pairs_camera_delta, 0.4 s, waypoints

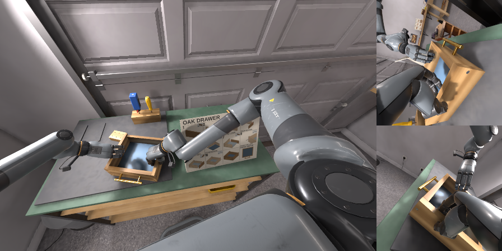R -157 193 643, 1 65 76, -100 -3 4, 8, tips 14 35 123, 25 60 125, 6 60 124, -14 57 121. L -382 143 666, 9 16 98, -99 -10 11, 32, tips 17 -23 123, 26 -71 125, 6 -71 124, -15 -71 121. Base. Camera 688, 0 -66 -75

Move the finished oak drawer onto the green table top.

R: position x=+1 y=+2 z=+2 rotation rx=+0.1 ry=+1.5 rz=+1.7 grip=-8 thumb thumb_x=+4 thumb_y=+43 thumb_z=-24 index index_x=-3 index_y=-28 index_z=-15 middle middle_x=+0 middle_y=-9 middle_z=-4 ring ring_x=+1 ring_y=-12 ring_z=-5 | L: position x=+0 y=+15 z=+18 rotation rx=+0.0 ry=-0.3 rz=+0.1 grip=-1 thumb thumb_x=+0 thumb_y=+0 thumb_z=+0 index index_x=+0 index_y=+0 index_z=+0 middle middle_x=+0 middle_y=+0 middle_z=+0 ring ring_x=+0 ring_y=+0 ring_z=+0 | base forward=+0 left=+0 turn_left=+0.0
